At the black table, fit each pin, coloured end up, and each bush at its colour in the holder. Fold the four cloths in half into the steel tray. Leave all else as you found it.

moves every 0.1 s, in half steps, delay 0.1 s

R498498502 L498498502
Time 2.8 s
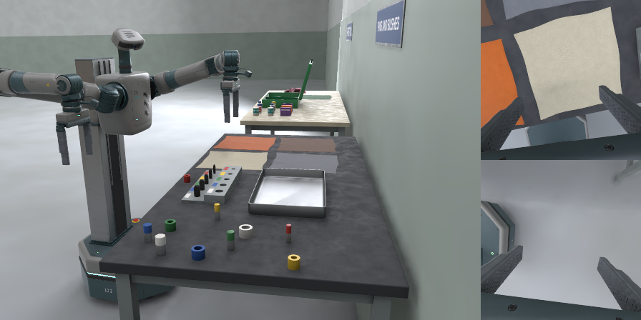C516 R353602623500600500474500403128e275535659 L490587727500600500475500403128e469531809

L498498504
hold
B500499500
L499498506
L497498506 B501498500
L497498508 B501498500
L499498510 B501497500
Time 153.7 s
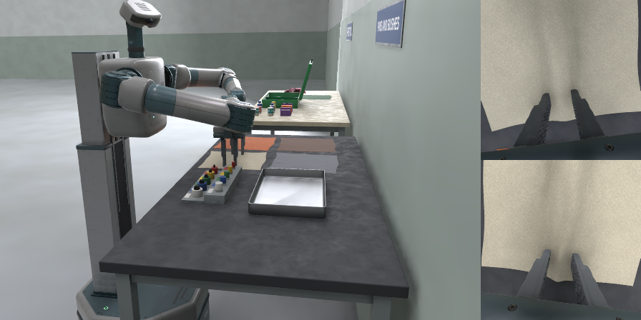C516 R488631691500600500599500484036e499562607 L496631740500600500401500516035e477548821

hold
R498504498
hold
R498504498500500500492 L498502498500500500493
hold
hold
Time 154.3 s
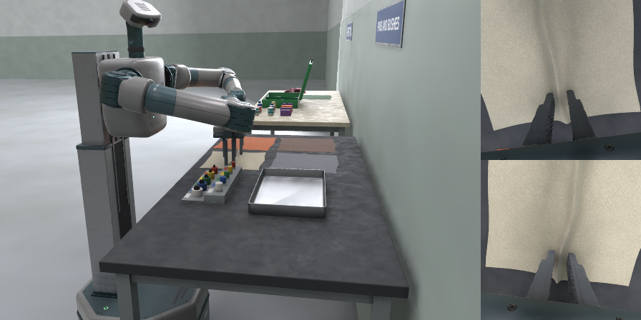C516 R488631691500600500599500484021e499562607 L496631740500600500401500516022e477548821

hold
R498502498500500500492 L498504498500500500492
hold
R498504498 L498502500
hold
R498504498500500500493 L498502500500500500493
R498504498500500500493 L498502500500500500493
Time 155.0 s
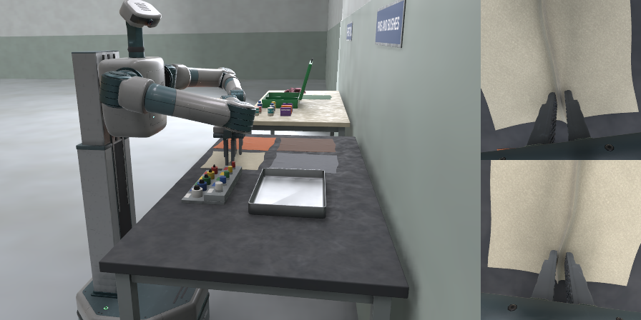C516 R488631691500600500599500484014e499562607 L496631740500600500401500516015e477548821

R498504498500500500495 L498502498500500500495
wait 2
L496504498
R500502498
L496502500
hold
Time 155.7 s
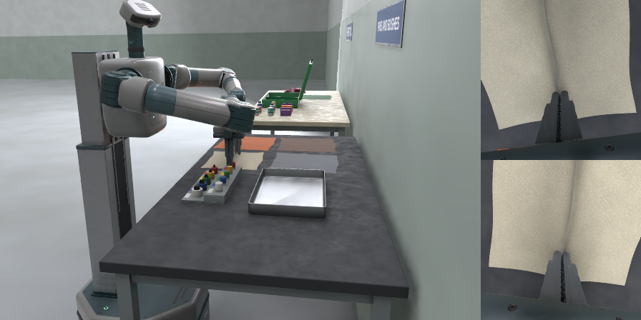C516 R488631691500600500599500484002e499562607 L496631740500600500401500516002e477548821

hold
R500498498 L496496498
R500490498 L496488498
R498476498 L496474498
R498460498 L498460498
R496444498 L498444498
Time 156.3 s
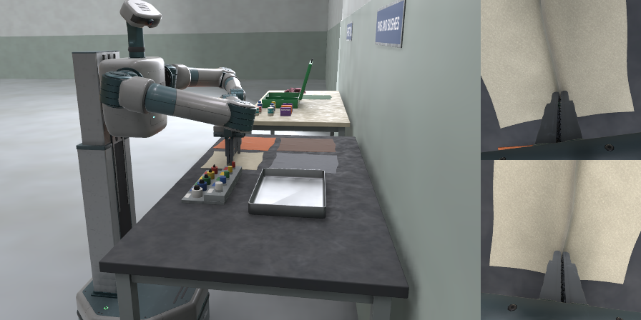C516 R488629691500600500599500484002e499561607 L495629740500600500401500516002e477548821

R496430498 L498432498
R496416500 L500416500
R498406498 L498406500e498456502
R498400498 L498398500e500452504
R498396498 L498396498
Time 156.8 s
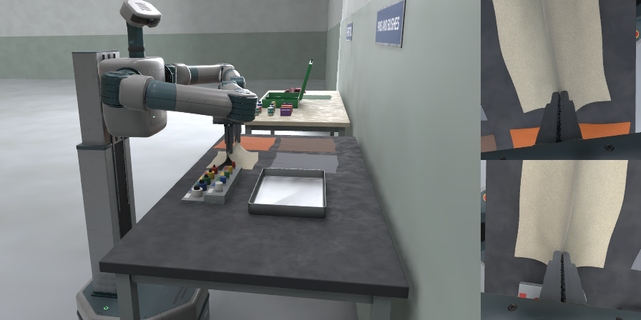C516 R488614691500600500599500484002e500552607 L496614740500600500401500516002e477542822

R500396498 L502396498
R504396498 L506396497
R510398497 L510398495
R514404495 L514404495
R516418494e497428492 L516416494
